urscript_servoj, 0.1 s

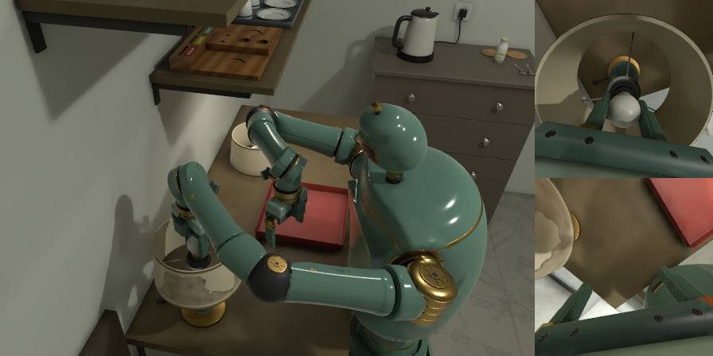R joints 112 20 -77 122 -114 122 -73, 339 -39 255, -1 0 -100, -69 -73 1, 110. L joints 113 5 -85 64 141 -124 -36, 566 10 257, 0 -1 -100, -66 75 0, 43. Torso joints 251. Base. Camera 450 787 1083, -6 -78 -62, -100 6 1
servoj([1.9630, 0.3428, -1.3412, 2.1335, -1.9830, 2.1297, -1.2802]) # right
rq_move(0) # right
servoj([1.9676, 0.0921, -1.4892, 1.1187, 2.4602, -2.1617, -0.6215]) # left
rq_move(155) # left
set_torso([0.251])
set_base([0.000, 0.000, 0.0000])

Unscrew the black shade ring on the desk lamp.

servoj([1.9632, 0.3435, -1.3415, 2.1323, -1.9829, 2.1296, -1.2822]) # right
servoj([2.0301, 0.0892, -1.6004, 1.1045, 2.5104, -2.0664, -0.2271]) # left
rq_move(172) # left
set_base([0.000, 0.000, 0.0001])
